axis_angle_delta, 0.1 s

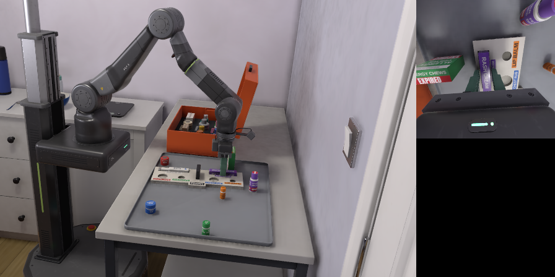R 619 -126 862, 0 0 -100, 18 -98 0, 27. Camera 800 -1412 1511, -17 91 -38, 98 21 6

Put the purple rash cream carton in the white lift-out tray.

position: 0.0 0.0 1.0
